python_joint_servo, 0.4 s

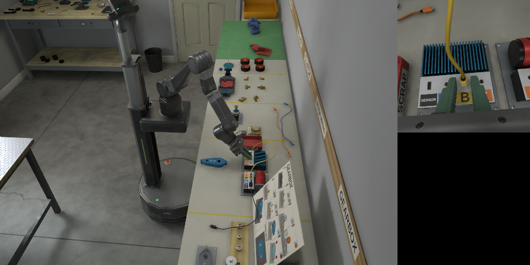R joints 43 55 78 66 29 -98, 565 -378 68, 67 -2 -74, -1 -100 2, 20. Torso joints 532. Base. Camera 511 -1749 1350, -12 77 -63, 99 12 -5
arm.servo_j([0.758, 0.960, 1.360, 1.150, 0.509, -1.705])
arm.gripper.move(0.020)
torso.move(0.532)
base.move(0.000, 0.000, 0.000)

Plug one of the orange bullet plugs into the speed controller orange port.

arm.servo_j([0.793, 0.801, 1.449, 1.041, 0.565, -1.606])
